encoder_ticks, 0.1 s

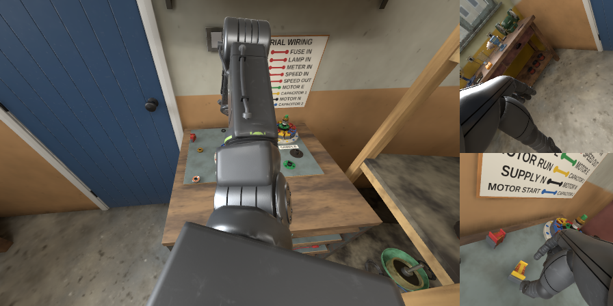R joints -21 127 -58 89 98 -30 136, 197 -751 949, 16 -14 -98, -67 -74 0, 25, tips 13 14 104, 12 65 105, 6 37 62, -8 34 55, -18 33 50. L joints -30 128 25 121 78 -44 66, 504 262 1066, 0 0 -100, -100 0 0, 81, tips 13 10 103, 18 -89 104, 3 -90 105, -11 -90 102, -24 -88 86. Torso joints 731. Base. Head -75 43. Camera 73 -81 1406, 19 -71 -68, -97 -26 0
1805,3498,1386,3063,3167,1701,3593,25,13,14,104,12,65,105,6,37,62,-8,34,55,-18,33,50,1710,3505,2337,3423,2932,1550,2798,81,13,10,103,18,-89,104,3,-90,105,-11,-90,102,-24,-88,86,731,0,0,2048,1194,2538

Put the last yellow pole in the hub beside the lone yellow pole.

1776,3470,1375,3038,3106,1757,3655,25,13,13,104,12,65,105,6,37,62,-8,34,55,-18,33,50,1710,3506,2337,3423,2932,1550,2798,81,13,10,103,18,-89,104,3,-90,105,-11,-90,102,-24,-88,86,731,0,0,2048,1195,2538
